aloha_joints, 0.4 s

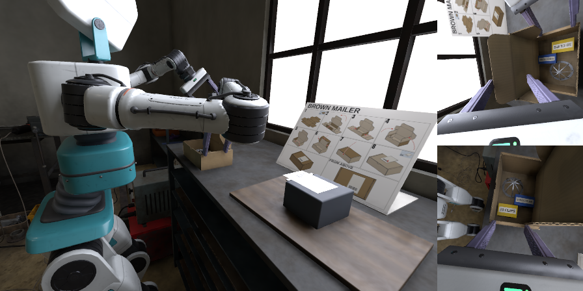R joints 84 39 -77 107 96 -81 -21, 435 -64 80, 1 36 -93, 100 -3 0, 80. L joints 111 36 -85 117 73 -84 -9, 514 84 235, 65 -12 -75, -75 -2 -66, 94. Torso joints 343. Base. Camera 68 -731 324, 48 83 -28, 87 -49 1
[1.935, 0.633, -1.486, 2.045, 1.282, -1.465, -0.156, 0.74, 1.472, 0.683, -1.342, 1.867, 1.677, -1.406, -0.364, 0.63, 0.343, 0.000, 0.000, 0.000]

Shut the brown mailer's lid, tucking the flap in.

[1.916, 0.628, -1.493, 2.027, 1.302, -1.455, -0.169, 0.73, 1.465, 0.674, -1.359, 1.868, 1.658, -1.406, -0.358, 0.63, 0.341, 0.000, 0.000, 0.000]
